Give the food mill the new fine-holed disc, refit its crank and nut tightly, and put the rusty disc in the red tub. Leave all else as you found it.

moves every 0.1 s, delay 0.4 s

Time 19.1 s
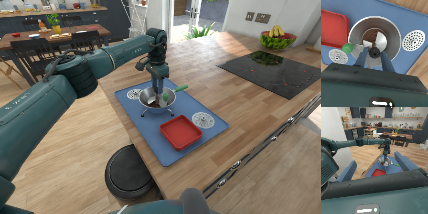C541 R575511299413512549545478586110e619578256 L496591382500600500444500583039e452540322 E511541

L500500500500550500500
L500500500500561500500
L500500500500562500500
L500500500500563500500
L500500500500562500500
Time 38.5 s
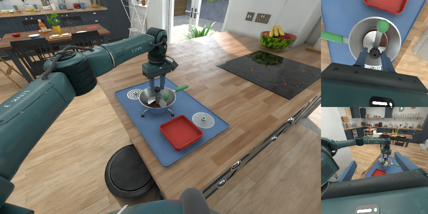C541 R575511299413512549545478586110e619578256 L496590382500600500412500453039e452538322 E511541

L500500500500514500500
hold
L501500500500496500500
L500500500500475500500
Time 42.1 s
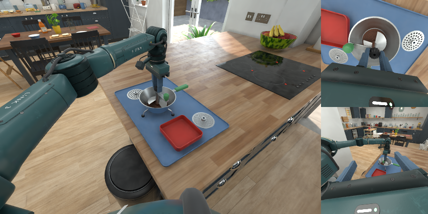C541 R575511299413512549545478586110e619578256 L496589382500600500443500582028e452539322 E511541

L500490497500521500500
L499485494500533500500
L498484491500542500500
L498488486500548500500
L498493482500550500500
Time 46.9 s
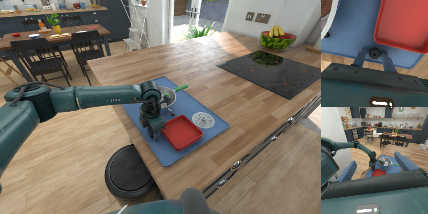C541 R575511299413512549545478586110e619578256 L492620341500600500556500417045e423556317 E511541

L494457516499522482500
L493462523500525479500
L492469527501526478500
L492476533503526477500
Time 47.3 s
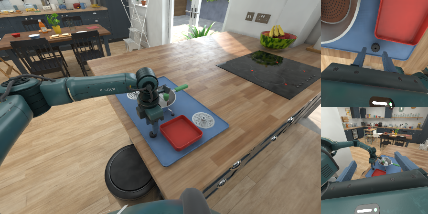C541 R575511299413512549545478586110e619578256 L492607342505600500551498414045e419550316 E511541

L492482539505525476500
L493487544506523477500
L496491547506520480500
L500497546504514486500
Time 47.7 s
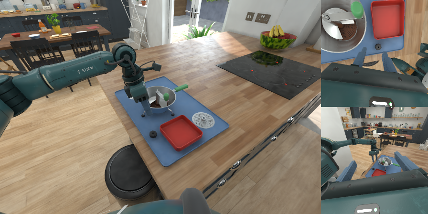C541 R575511299413512549545478586110e619578256 L489590351532594494518488402045e411548313 E511541

L504502543503508493500
L506504535501503497500
L505504525
L503503513
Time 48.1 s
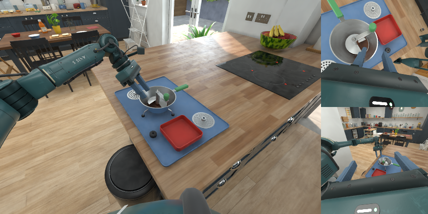C541 R575511299413512549545478586110e619578256 L486584369558580486483496402045e415551314 E511541

L501501505
L500500501501500501500
hold
hold
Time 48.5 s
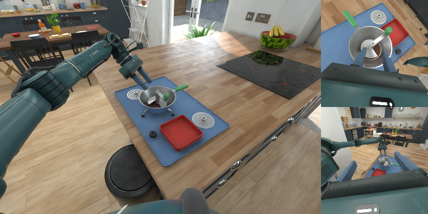C541 R575511299413512549545478586110e618578255 L487585383563576484476499403045e432548320 E511541

hold
L504508499
L509516497500500500495
L513522496
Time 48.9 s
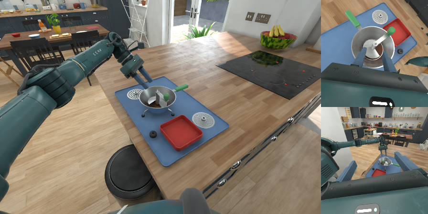C541 R575511299413512549545478586110e619578256 L487585385563576484476500403045e435548321 E511541

L515523496500500500496
L515521496
L513518496500500500497
L510515497
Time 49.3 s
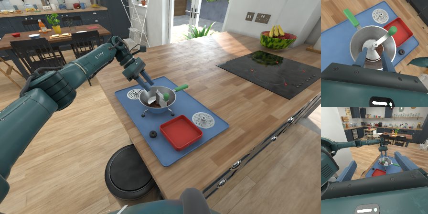C541 R575511299413512549545478586110e619578256 L490589384563576484476500403040e435549321 E511541

L509512497
L506507499
hold
hold
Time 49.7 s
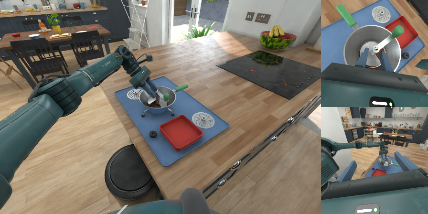C541 R575511299413512549545478586110e619578256 L495598382562577484476500403033e437554320 E511541

L500500500500500500474
hold
hold
hold
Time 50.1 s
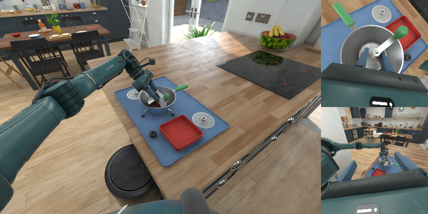C541 R575511299413512549545478586110e619578256 L497600382562577484476500403033e438556320 E511541

hold
hold
hold
hold
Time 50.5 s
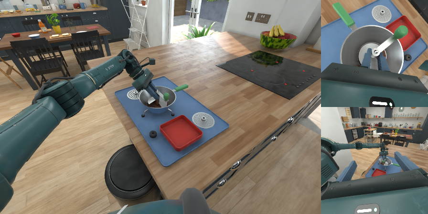C541 R575511299413512549545478586110e619578256 L497600382562577484475500403018e438556320 E511541

R493507507498502499497 L499489500
R486514514496504498500 L499477500
R477521522493505496494 L500465500
R473526527491506495488 L499461500
R469530531491508495500 L499458500
R468531532491509495494 L498460501500499501500
R467532533490508494500e492499514 L491467506500494501500
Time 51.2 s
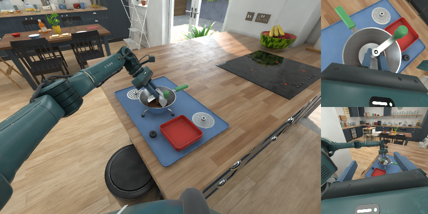C541 R572514302415515550547479586107e618579255 L497596382562576484476500403018e437554320 E511541

R468531532490508494494e490498518 L483478511500488500500
R467532533489509494500e488497521 L476488515500484499500
R466532533489509494494e485497523 L474495516500482499500
R467531533490509494500e481497526 L473498516500481499500
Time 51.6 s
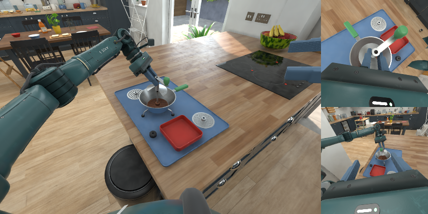C541 R560526315422528556555487583089e617580257 L497579382562577485476500403018e436546321 E511541

R468532533490509494493 L473499517500481500500
R468532532490509495500 L472499517500482500500
R468531532490508495494 L473499517500482500500
R468531532490508494500 L472498517500481500500
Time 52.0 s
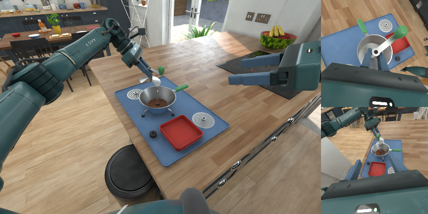C541 R546540329432543559563494577077e612579265 L488573387564577498497500400018e428544320 E511541

R467531533489509494494 L472498517500481500500
R467532532489509494500 L473498516500483500500
R468532532490509494494 L476499514500484500500
R468531533490509494500 L481499511500487500500
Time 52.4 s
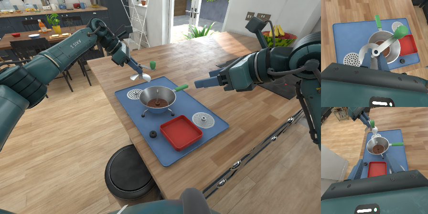C541 R533553342443557559572500569064e602577276 L477573394562577515523500403018e419545317 E511541

R467530533490509494495 L487499508500491500500
R468529533491510494500e454487519 L493499505
R469528534492510494497e451485516 L497500502500498500500
R470525534493510494500
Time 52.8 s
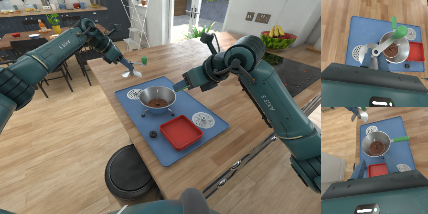C541 R519566356456570556580503560052e588574286 L466572401557577530547500412018e413544314 E511541

R472522532494509494500
R477518526495508495500e461470509 L500500499
R485512518497506497500e474474506
R493505510e486484504
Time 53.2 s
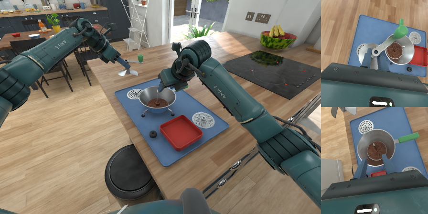C541 R506579369469581550587503548044e569569294 L462572403554577535554500416018e412544314 E511541

R498501503500501500500
hold
hold
hold
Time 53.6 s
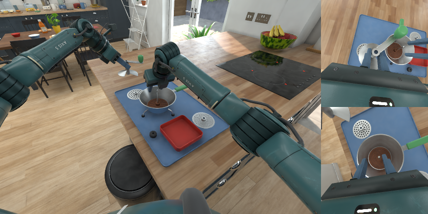C541 R497586380481586546592500538044e553557298 L462572403554577535555500416018e412544313 E511541

R505508502
R510517503500500500494
R510529504
R505536504500500500491
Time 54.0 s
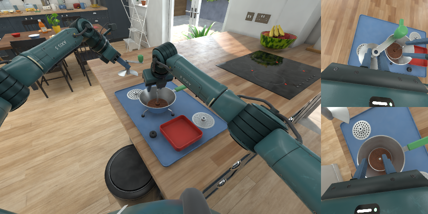C541 R496587381481586547593500537044e552556298 L462572403554577535555500416018e411544313 E511541

R501536503
R499531502
R499523501
R500517501
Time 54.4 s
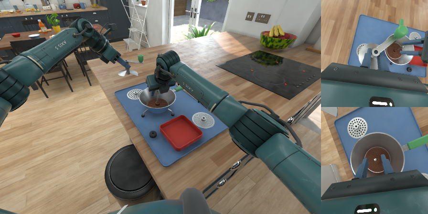C541 R499595382481587547593500537035e554559297 L462572403554577535555500416018e411544313 E511541

R500509500
hold
hold
R500500500500500500475
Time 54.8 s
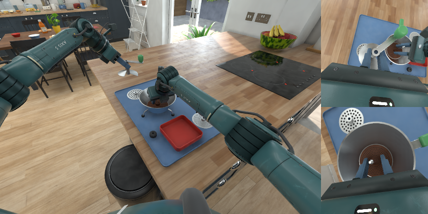C541 R500607383482586547593500537035e552564296 L462572403554577535555500416018e411544313 E511541

hold
hold
hold
hold
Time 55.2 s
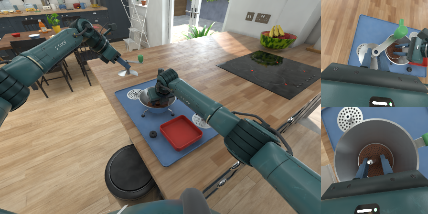C541 R500609383482586547593500537035e552565296 L462572403554577535555500416018e411544313 E511541

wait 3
R500489500
R500478500
R500468500
R500464500
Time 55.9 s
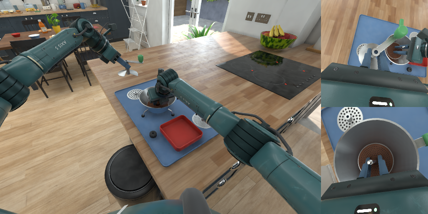C541 R500609383482586547593500537021e552565296 L462572403554577535555500416018e411544313 E511541

R500461500
R501461499
R505464494
R510471487500501500500e515498502
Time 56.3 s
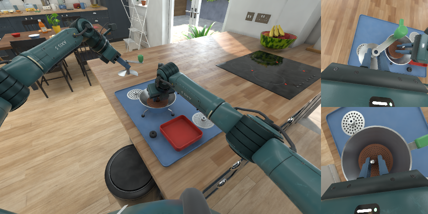C541 R500601383481586547593500537021e553562297 L462572403554577535555500416018e411544313 E511541

R518485474499502500500
R525498463499503500500
R530505457500503500500
R530507456499502500500
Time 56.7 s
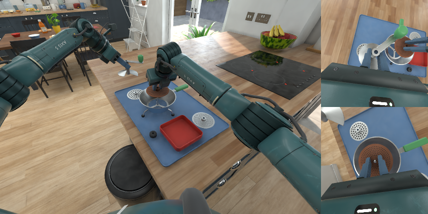C541 R500585382481586547593500537021e555555299 L462572403554577535555500416018e412544313 E511541

R529509456499502500500 L500499500
R528513457499503500500
R525523462
R520533469499502500500e524528476
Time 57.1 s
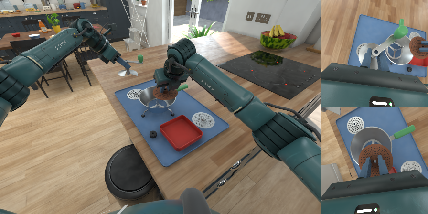C541 R509582369483586548594500534021e570563296 L462572403554577535555500416018e411544313 E511541

R512541480
R505542490
R502535496
R501525498
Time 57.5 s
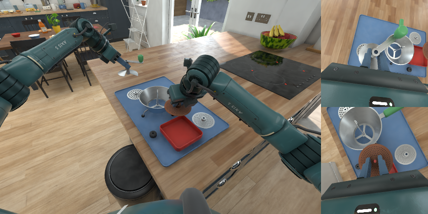C541 R521587352485586548595500531021e586572288 L462572403554577535555500416018e412544313 E511541

R501513499
hold
hold
hold
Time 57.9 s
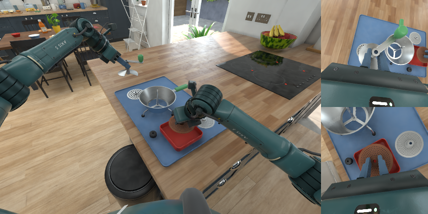C541 R524603346485587547595500530021e590581280 L462572403554577535555500416018e412544313 E511541

R499508498
R499516497
R500520497
R500518499
R500517499
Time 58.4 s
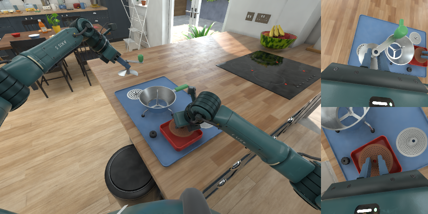C541 R525607346485587547595500530021e591583279 L462572403554577535555500416018e412544313 E511541

R500516499
R500510500
hold
hold
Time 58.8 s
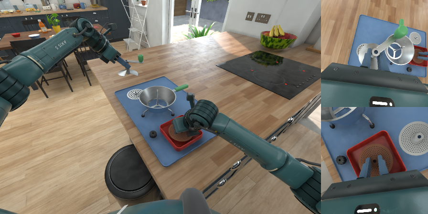C541 R524614345485587547595500530021e591585277 L462572403554577535555500416018e412544313 E511541

R500500501500500500500
hold
hold
hold
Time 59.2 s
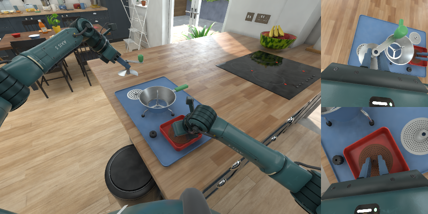C541 R524617345485586548595500530021e591587276 L462572403554577535555500416018e412544314 E511541

hold
R500501500500500500515
hold
hold
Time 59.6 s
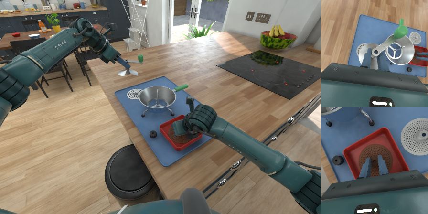C541 R524617345485586548595500530021e591587276 L462572403554577535555500416018e412544313 E511541

hold
hold
hold
R502491500499500500500
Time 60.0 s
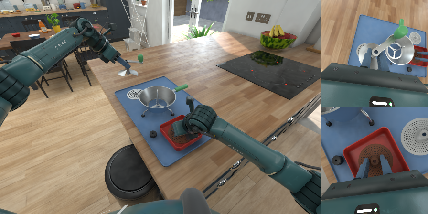C541 R524617345485586548595500530036e591587276 L462572403554577535555500416018e412544313 E511541

R505482501
R516473508499503500500
R527470515499506500500
R539478522500509499500
R546491525500511499504
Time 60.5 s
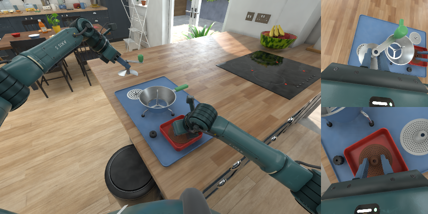C541 R525615345485587548595500530036e591586276 L462572403554577535555500416018e412544313 E511541

R547505526500512500500
R542512523500511500504
R532516518500509500500
R521514512500506500500
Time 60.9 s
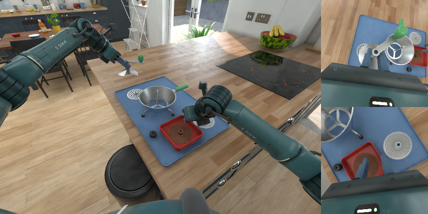C541 R537605352490587548598500520036e595581278 L462572403554577535555500416018e412544313 E511541

R511509505500503500500
hold
hold
hold
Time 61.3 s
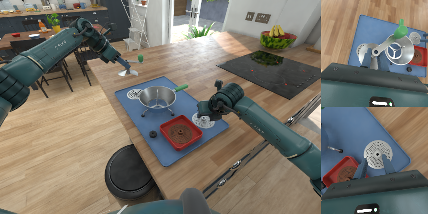C541 R553609361497587549600500506042e599579277 L462572403554577535555500416018e411544313 E511541

hold
R499504506501501500496
R498507510501501500494
R498510510
R498511507
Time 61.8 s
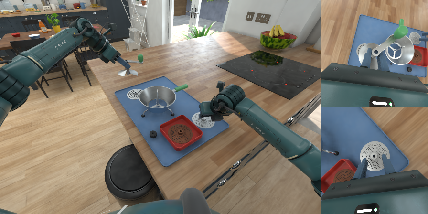C541 R555611362498587549600500505042e600580276 L462572403554577535555500416018e412544313 E511541

R499512503
R500510501
R501506500
R500502500501500500497
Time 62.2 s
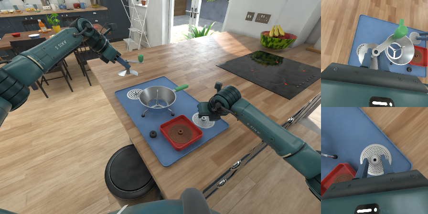C541 R554614365498587550600500504036e598580277 L462572403554577535555500416018e412544313 E511541

hold
R500500500500500500477
hold
hold
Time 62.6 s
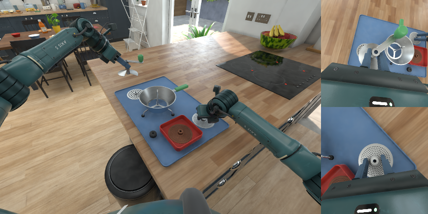C541 R554617366498587550600500504036e596581277 L462572403554577535555500416018e412544313 E511541

hold
hold
hold
R497490501500498500500
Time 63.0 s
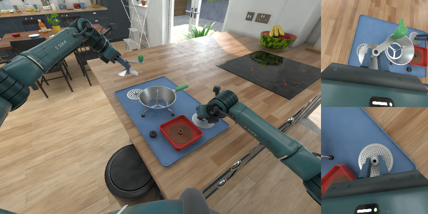C541 R554617366498586550600500504021e597581277 L462572403554577535555500416018e412544313 E511541

R493478502500496500500
R489465504500494499500
R486458504499493499500
R480454506500491500500
R473455508500490500500
R465463511500490500500
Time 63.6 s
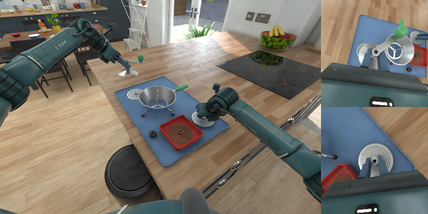C541 R553613366497586550600500506021e596580278 L462572403554577535555500416018e412544313 E511541

R458470514500491500500
R454477515500491500500
R451480515501491500500
R450485516501492500500
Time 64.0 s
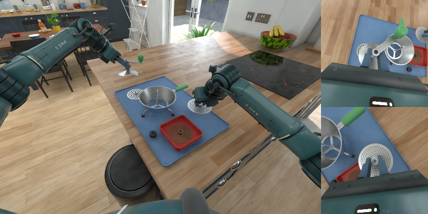C541 R544595368491587549598500519021e593571285 L462572403554577535555500416018e411544313 E511541

R450491516501494500500
R452498516
R456502515
R466504511
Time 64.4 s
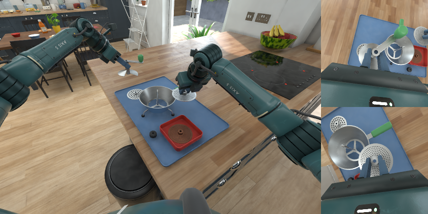C541 R526585375485587547595500532021e579563294 L462572403554577535555500416018e412544313 E511541

R476504507
R489502504
R497500502500499500500
hold
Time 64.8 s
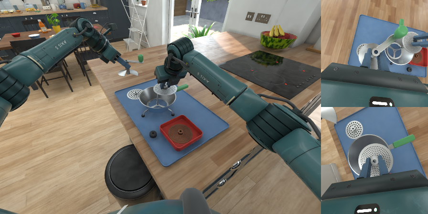C541 R506583381482587547593500537021e561555299 L462572403554577535555500416018e412544313 E511541

R500500500
hold
hold
R500501499
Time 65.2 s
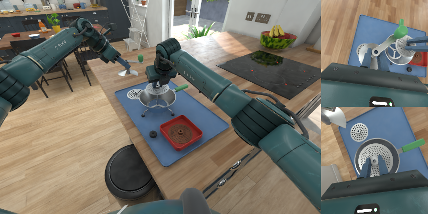C541 R500584383482587547593499537021e553553299 L462572403554577535555500416018e412544313 E511541

R499503499
R499505499
R500506500
R500506500
R501506500
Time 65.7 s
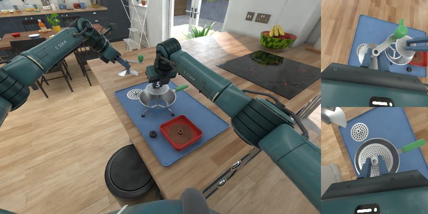C541 R499585383482587547593500537021e553553299 L462572403554577535555500416018e412544313 E511541

R500505500e498507498
R500505500e497506499
R499506500
R500506500
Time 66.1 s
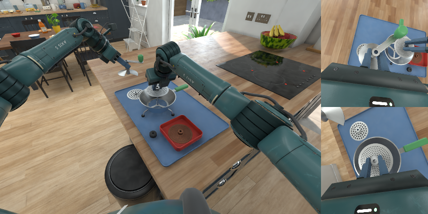C541 R499587383482587546593500537021e553554299 L462572403554577535555500416018e412544313 E511541

R500505499
hold
R500500500
hold
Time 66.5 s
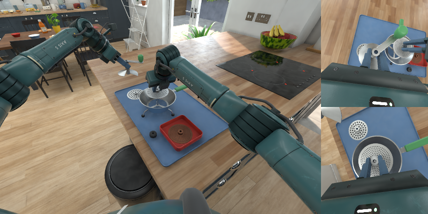C541 R499590383482587547593499537021e553556298 L462572403554577535555500416018e412544313 E511541

hold
R500508500
R500518500
R500527499
R499528500500500501500
R499527500
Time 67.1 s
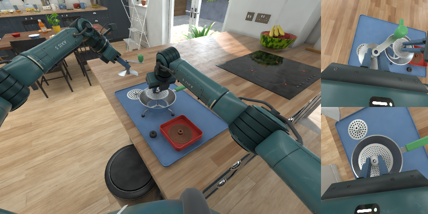C541 R499591383482587547593499537021e553557298 L462572403554577535555500416018e412544313 E511541

R499523500
R499518499
R499513499
R499508499
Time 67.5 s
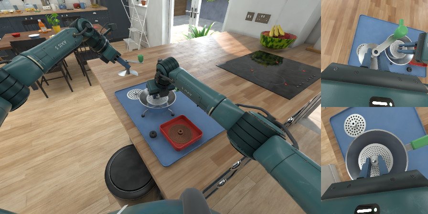C541 R499600383482587546593500537021e553561297 L462572403554577535555500416018e412544313 E511541

hold
hold
R499500500500500500515
hold
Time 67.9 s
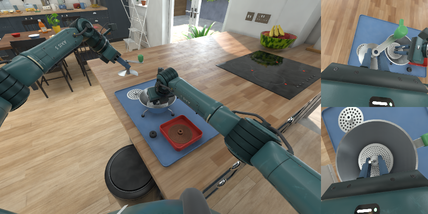C541 R499608383481587547593500537021e552565296 L462572403554577535555500416018e411544313 E511541

R500500500
hold
hold
hold
